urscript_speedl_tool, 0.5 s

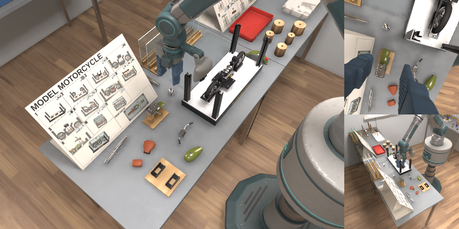R -4 733 629, 1 100 0, 78 -1 -63, 49. Base. Camera 1706, -2 83 55, 100 2 0

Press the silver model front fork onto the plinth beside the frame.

speedl(in_tool([-0.153, -0.060, 0.152, 0.00, 0.01, 0.00]), a=5)
rq_move(117)
set_base([0.000, 0.000, 0.000])
